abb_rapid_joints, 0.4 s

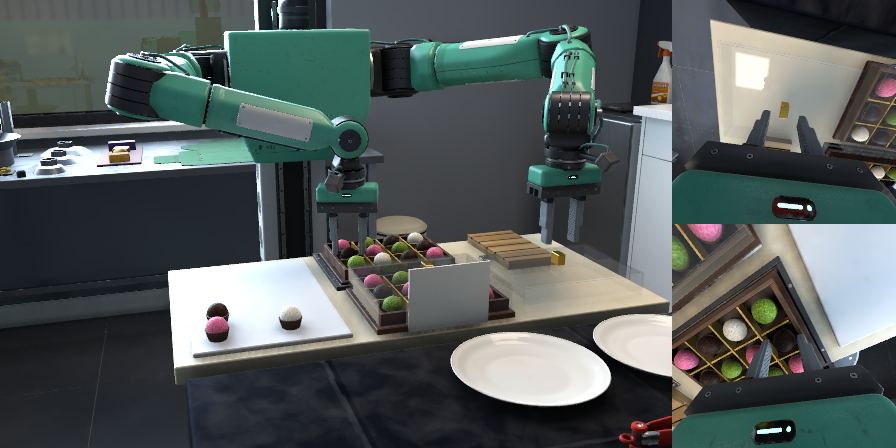R joints 93 15 -106 102 -91 74 -76, 506 25 806, 0 0 -100, -29 -96 -1, 39. L joints 100 46 -112 80 100 -77 34, 682 359 854, 0 -1 -100, 5 -100 1, 40. Torso joints 541. Base. Camera 1707 -236 1205, -94 19 -28, 20 98 -2
T_ROB_R: MoveAbsJ [92.7,14.6,-105.8,101.7,-90.9,74.3,-76.0], vmax, fine, tool0;
T_ROB_R: g_MoveTo 39.1;
T_ROB_L: MoveAbsJ [100.1,46.4,-111.7,79.8,99.6,-76.8,33.9], vmax, fine, tool0;
T_ROB_L: g_MoveTo 40.3;
Set_torso [541.3];
Set_base [0.0,0.0,0.0];

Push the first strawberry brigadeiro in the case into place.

T_ROB_R: MoveAbsJ [94.0,13.8,-104.5,101.0,-89.1,75.7,-75.8], vmax, fine, tool0;
